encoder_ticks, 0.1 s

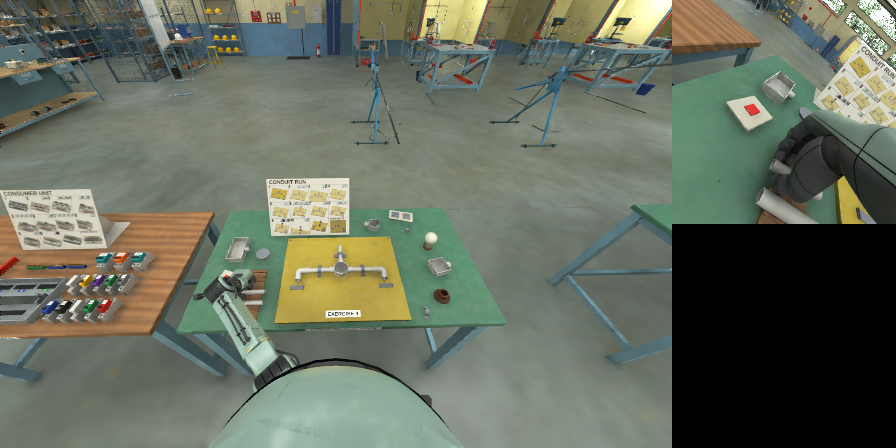R joints -44 22 72 -26 -67 46, 584 388 16, 0 0 -100, 100 3 0, 21, tips 19 36 149, 31 74 150, 8 78 149, -13 48 80. Torso joints 780. Base. Head 0 45. Camera 111 0 891, 71 0 -71, 0 -100 0
1551,2295,2872,1756,1283,2576,21,19,36,149,31,74,150,8,78,149,-13,48,80,780,0,0,2048,2047,2559

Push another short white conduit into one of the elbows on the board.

1551,2295,2871,1756,1283,2576,3,20,46,147,30,72,149,8,74,148,-13,48,76,780,0,0,2048,2047,2559
